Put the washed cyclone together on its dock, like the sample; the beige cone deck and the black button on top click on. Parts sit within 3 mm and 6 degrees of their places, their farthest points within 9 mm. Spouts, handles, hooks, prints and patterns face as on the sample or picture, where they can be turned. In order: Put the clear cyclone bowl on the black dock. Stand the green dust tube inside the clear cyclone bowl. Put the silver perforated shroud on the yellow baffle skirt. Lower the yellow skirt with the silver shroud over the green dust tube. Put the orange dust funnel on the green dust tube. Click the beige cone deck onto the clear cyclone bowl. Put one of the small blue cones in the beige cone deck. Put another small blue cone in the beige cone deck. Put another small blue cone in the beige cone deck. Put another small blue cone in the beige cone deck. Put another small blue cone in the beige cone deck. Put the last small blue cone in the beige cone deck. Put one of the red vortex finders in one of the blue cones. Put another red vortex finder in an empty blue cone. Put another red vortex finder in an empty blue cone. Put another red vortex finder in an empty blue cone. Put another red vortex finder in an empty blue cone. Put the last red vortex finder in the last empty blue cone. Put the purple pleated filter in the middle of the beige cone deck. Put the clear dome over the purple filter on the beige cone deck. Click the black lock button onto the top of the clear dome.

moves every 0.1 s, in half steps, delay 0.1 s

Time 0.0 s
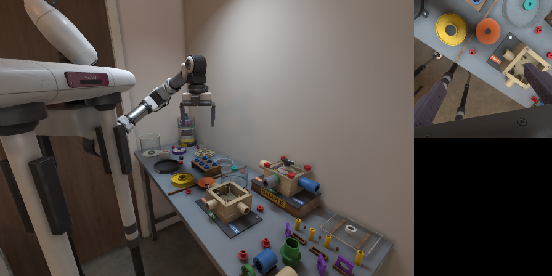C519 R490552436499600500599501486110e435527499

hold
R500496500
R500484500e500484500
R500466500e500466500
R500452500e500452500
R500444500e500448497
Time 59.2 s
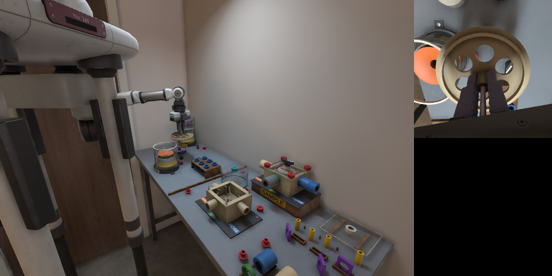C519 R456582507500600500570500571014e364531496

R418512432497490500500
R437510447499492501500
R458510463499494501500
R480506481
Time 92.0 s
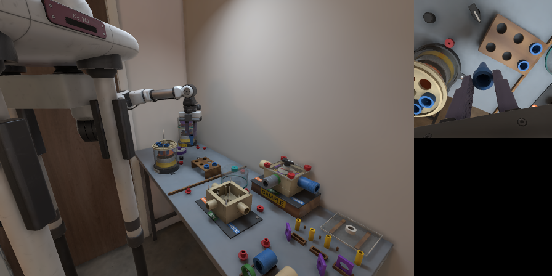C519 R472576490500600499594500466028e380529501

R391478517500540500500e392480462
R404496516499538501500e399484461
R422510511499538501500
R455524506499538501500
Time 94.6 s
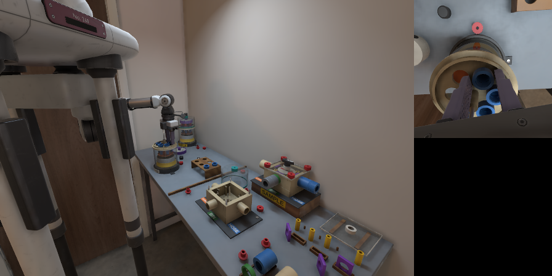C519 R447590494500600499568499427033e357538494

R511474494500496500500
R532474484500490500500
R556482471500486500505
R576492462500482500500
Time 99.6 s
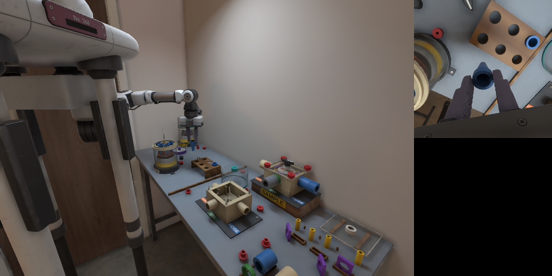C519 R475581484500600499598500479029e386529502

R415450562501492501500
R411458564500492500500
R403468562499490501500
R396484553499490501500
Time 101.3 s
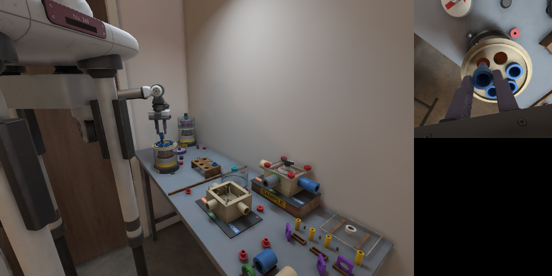C519 R435581500499600499600501494029e346530486

R500544500
R501532499
R500520500
R500510500
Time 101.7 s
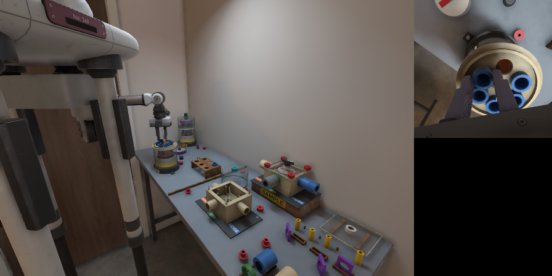C519 R435589500499600499600500494029e345533486

hold
hold
hold
R500500500501500499505
hold
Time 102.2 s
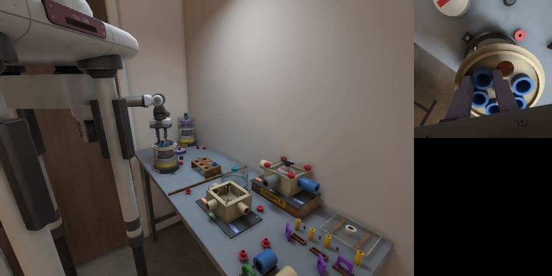C519 R435590500499600499600500494029e345533486

R500500500500500500500
hold
hold
hold
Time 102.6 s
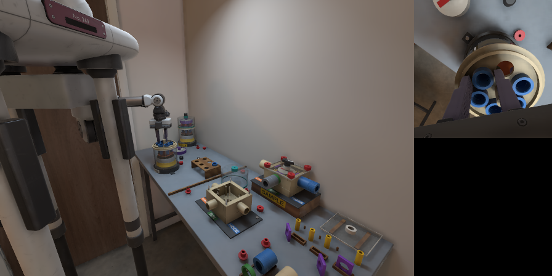C519 R435590500500600499600500494034e345533486

R500492500
R500480500
R514472505500498500500
R543470516499496501500
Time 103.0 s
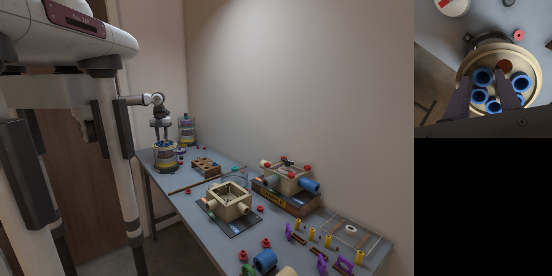C519 R435587500500600499600500495034e346532487

R578478514499492501504
R602492501500486500500
R613506481501480499500
R613514467501476499500
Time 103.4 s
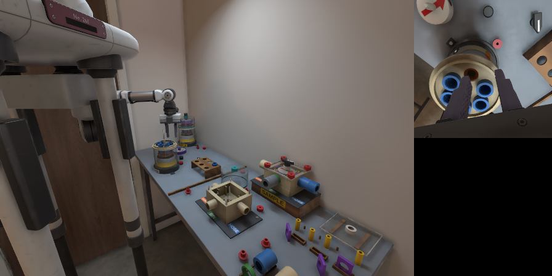C519 R454584501499600499600501504038e364528496

R608522460500472500500
R604532456500470500500
R600542452501470499500
R597546449501472499500
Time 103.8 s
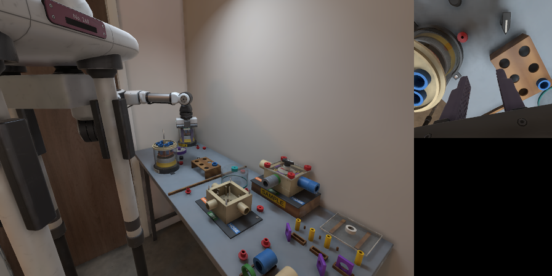C519 R476591492499600499597502524038e386528502

R594548449499472499500
R595550450499472499500
R593550450501474499500
R588548452501476499500
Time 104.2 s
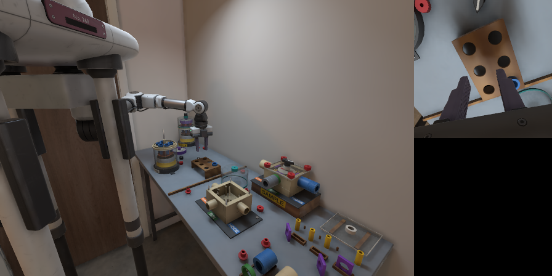C519 R495601481499600499590502543038e408532503

R574542461501480499500
R553532471499484499500e559528490
R529520484500488500500
R513508493
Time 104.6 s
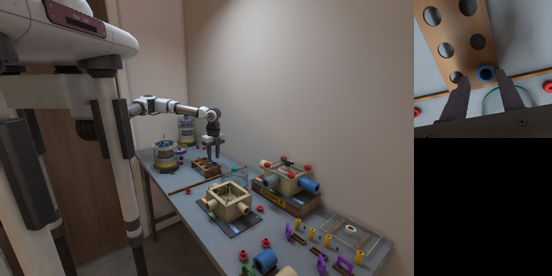C519 R507608475498600499584502554038e422537501

hold
hold
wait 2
R499514501
R499528501
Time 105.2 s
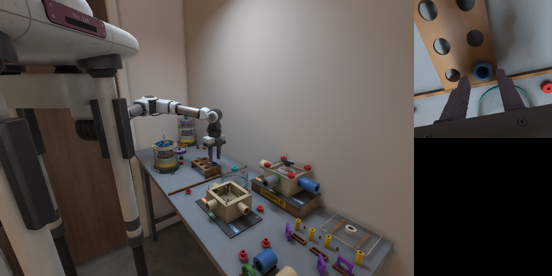C519 R507608475499600500584501554038e422537501

R500530500
R501522499
R500512500
R500506500
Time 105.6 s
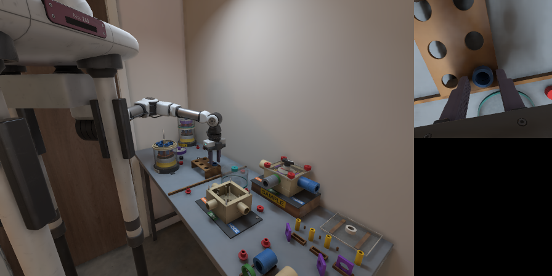C519 R507614475499600500584501554038e422540501

hold
R500502500499500499488
hold
hold
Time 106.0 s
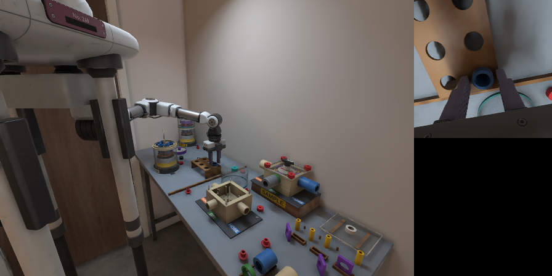C519 R507614475499600499584501554038e422540502

hold
hold
hold
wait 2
R500486500
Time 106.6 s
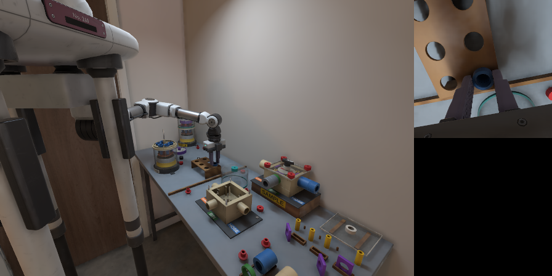C519 R507614475499600499584501554028e422540502

R500470500
R500446500
R496430501
R479416510500494500500
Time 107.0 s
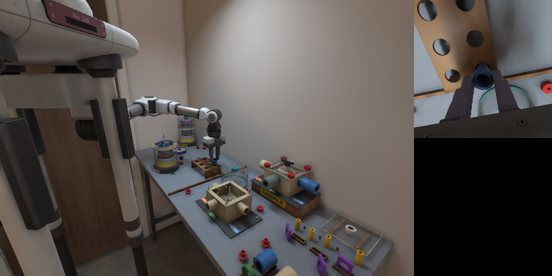C519 R507604475499600499584501554028e421535501

R456416519500488500500
R434420528500482500500
R420426534500480500500
R409434537499480501500
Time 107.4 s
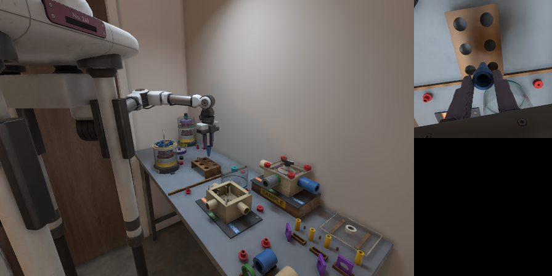C519 R495588480500600499577500563028e407526502

R404442538499482501500
R402452541500482503500
R397458543501482501500
R396462544500482500500
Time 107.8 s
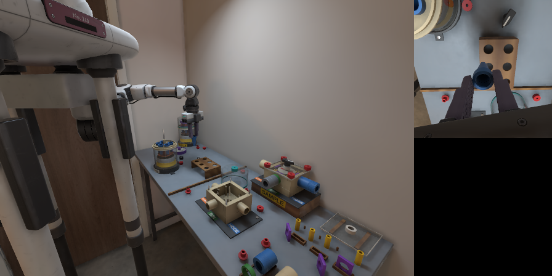C519 R475577488500600499568501573028e385520500

R393468544500482500500
R393476544499480501500
R395484543500480503500
R407500538500480503500
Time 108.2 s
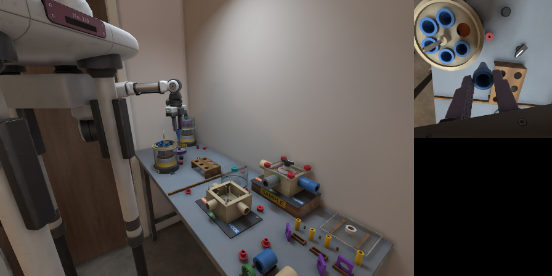C519 R453571498500600499558501582028e363519493

R426518528500482500500
R456532516500482500500
R483534506500484500500
R500524500
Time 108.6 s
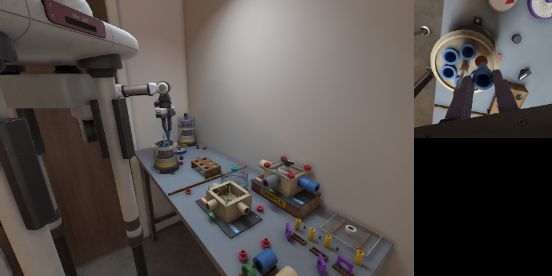C519 R443576501500600499547501588028e353522489

hold
hold
hold
R500524500499498501500
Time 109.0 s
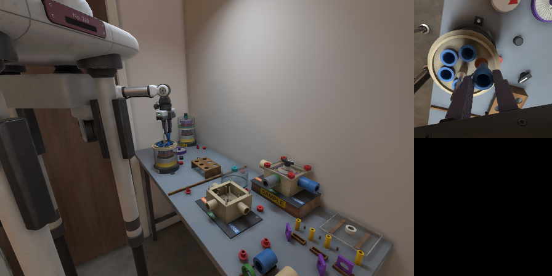C519 R443578501500600499546501589028e353522489

R499548499e502528507
R499556496499500501500
R497546497
R499530499
